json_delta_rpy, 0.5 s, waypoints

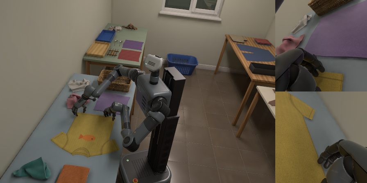R 555 -278 829, -1 -2 -100, 96 28 -1, 50, tips 17 14 123, 27 80 125, 6 80 125, -16 81 121. L 317 -161 832, 0 0 -100, -28 96 0, 50, tips 17 -14 124, 27 -80 125, 6 -80 125, -16 -80 121. Base. Camera 692 1213 2098, -33 -75 -57, -94 34 9

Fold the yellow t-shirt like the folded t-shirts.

{"right": {"position": {"x": 0.2, "y": -0.2, "z": -11.1}, "grip": 0.51, "thumb": {"thumb_x": 0.1, "thumb_y": 0.1, "thumb_z": 0.0}, "index": {"index_x": 0.0, "index_y": 0.1, "index_z": -0.8}, "middle": {"middle_x": 0.0, "middle_y": 0.2, "middle_z": 0.0}, "ring": {"ring_x": -0.4, "ring_y": 0.3, "ring_z": 0.0}}, "left": {"position": {"x": 0.4, "y": -0.4, "z": -10.4}, "grip": 0.51, "thumb": {"thumb_x": 0.1, "thumb_y": 0.5, "thumb_z": 0.0}, "index": {"index_x": 0.0, "index_y": -0.4, "index_z": -0.8}, "middle": {"middle_x": 0.0, "middle_y": 0.3, "middle_z": 0.1}, "ring": {"ring_x": -0.4, "ring_y": 0.2, "ring_z": 0.0}}}
